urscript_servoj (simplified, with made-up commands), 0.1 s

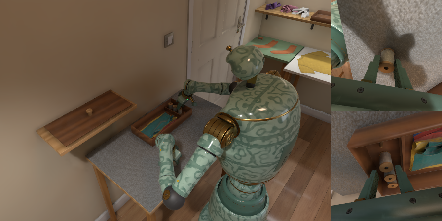R joints 56 23 -55 93 67 -109 85, 578 -127 69, 38 0 -93, 0 100 0, 36. L joints 10 53 -24 130 94 -104 -12, 325 229 34, -2 -32 -95, 100 0 -2, 29. Torso joints 278. Base. Camera -252 897 1106, 53 -56 -63, -74 -67 -3
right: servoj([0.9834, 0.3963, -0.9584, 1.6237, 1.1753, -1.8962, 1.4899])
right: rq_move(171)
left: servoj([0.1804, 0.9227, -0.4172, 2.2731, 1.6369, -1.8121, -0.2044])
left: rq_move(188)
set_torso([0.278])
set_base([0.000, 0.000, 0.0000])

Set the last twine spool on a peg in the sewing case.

right: servoj([1.0173, 0.3994, -0.9387, 1.6588, 1.2506, -1.9838, 1.5366])
left: servoj([0.1814, 0.9216, -0.4186, 2.2716, 1.6369, -1.8132, -0.2042])
left: rq_move(199)
set_base([0.000, 0.000, 0.0003])
